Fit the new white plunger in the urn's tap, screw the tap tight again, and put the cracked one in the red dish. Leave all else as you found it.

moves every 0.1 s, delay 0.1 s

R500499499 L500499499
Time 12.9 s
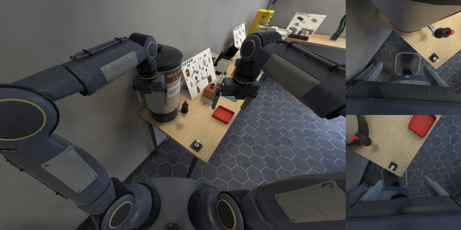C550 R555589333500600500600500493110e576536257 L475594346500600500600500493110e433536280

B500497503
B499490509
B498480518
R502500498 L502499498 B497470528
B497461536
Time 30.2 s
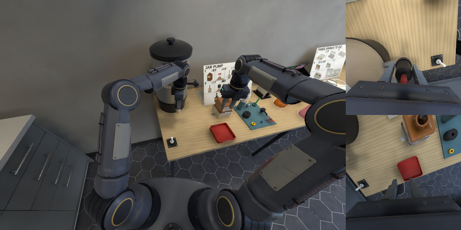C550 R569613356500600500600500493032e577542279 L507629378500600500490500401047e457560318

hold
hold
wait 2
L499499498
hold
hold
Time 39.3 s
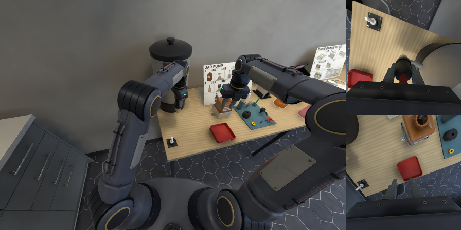C550 R569613356500600500600500493032e577542279 L507628378500600500452500588036e475554307

L498500498500500500511
hold
hold
L499499499500501500500
L500499499500505500500
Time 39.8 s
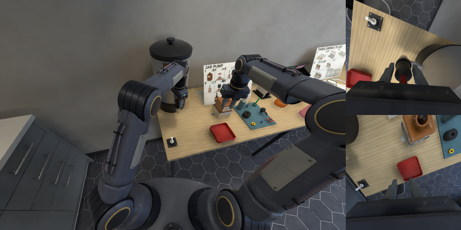C550 R569613356500600500600500493032e577542279 L506628378500600500451500587047e476554307

L500499499500524500500
L499499499500544500500
L498499500500552500500
L499499500500554500500
L499499499500555500500
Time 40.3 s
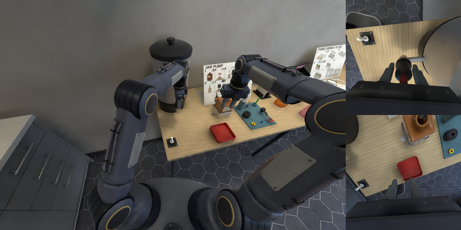C550 R569613356500600500600500493032e577542279 L507628378500600500504500600047e472554309

L499500499500555500500
L499500499500554500500
L500499499500554500500
L500499499500555500500
L500499499500555500500
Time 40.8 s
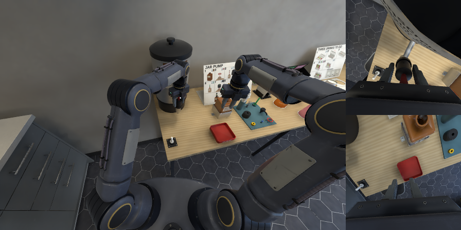C550 R569613356500600500600500493032e577542279 L507628378500600500589500546047e467555312

L499499499500555500500
L499499499500554500500
L500500498500555500500
L499500498500554500500
L499499499500554500500
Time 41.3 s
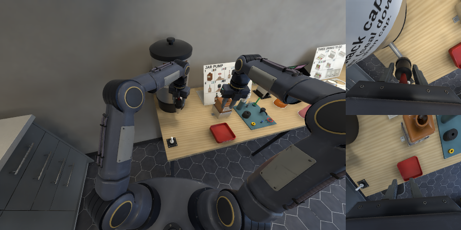C550 R569613356500600500600500493032e577542279 L507628378500600500584500445047e462557315

L499499499500554500500
L500499499500554500500
L500499498500552500500
L499500499500532500500
L499500499
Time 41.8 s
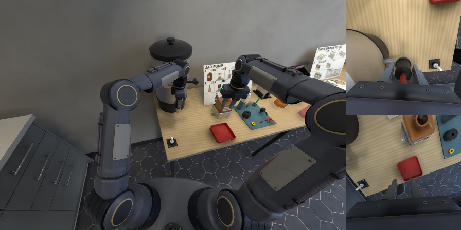C550 R569613356500600500600500493032e577542279 L507628378500600500497500400047e457559318

L499499499500501500500
L499499498500500500460
L499499499500500500460
L500499499500500500460
L500500499500500500460
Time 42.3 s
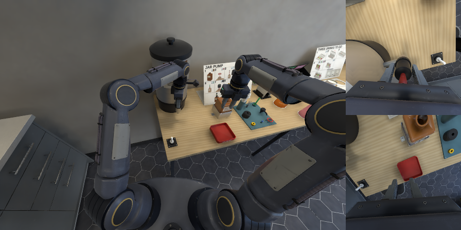C550 R569613356500600500600500493032e577542279 L507628378500600500488500401038e457559318

L500500498500500500490
L500500498500500500490
L500500498500496500490
L500500498500476500500
L500500499500456500500
L500500499500446500500
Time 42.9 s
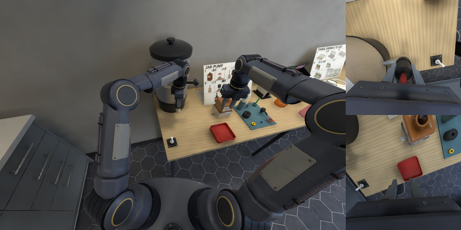C550 R569613356500600500600500493032e577542279 L507628378500600500503500400036e458559317

L500500499500445500500
L499500499500446500500
L499500499500445500500
L499500499500444500500
L499500499500445500500
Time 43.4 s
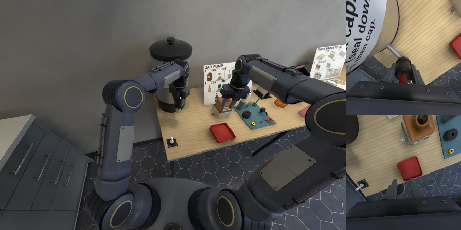C550 R569613356500600500600500493032e577542279 L507627378500600500587500451036e462557314

L499500499500446500500e507499498
L499500499500445500500
L498500499500446500500
L498500499500445500500
L498500499500445500500
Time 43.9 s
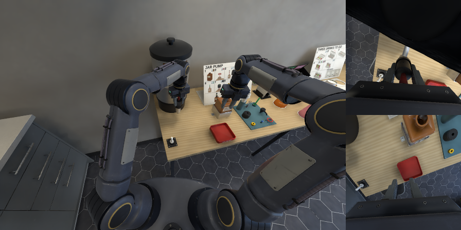C550 R569613356500600500600500493032e577542279 L507627378500600500586500551036e467555312

L498500499500445500500
L498499499500446500500
L498499499500445500500
L498498498500445500500
L498497498500449500500
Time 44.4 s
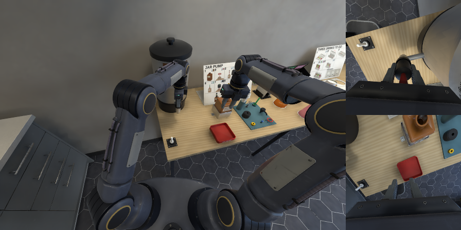C550 R569613356500600500600500493032e577542279 L507627378500600500499500600036e472554308

L498497498500469500500
L498499498500490501500
hold
hold
L498485498
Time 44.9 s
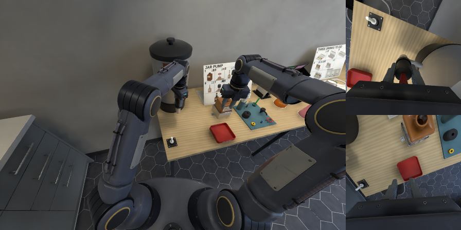C550 R569613356500600500600500493032e577542279 L507627378500600501451499587036e475554307

L498471498
L496462497
L489461496
L473474490
R497499500 L457490483
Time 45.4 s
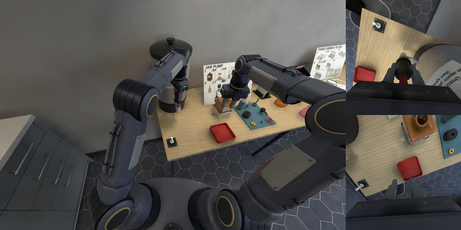C550 R569613356500600500600500493032e577542279 L505612377500600500452499588036e473552305

R487500503 L450497480
R475501507 L449498480
R464503511 L448499481
R456503514 L448499481
R453503515 L449499480
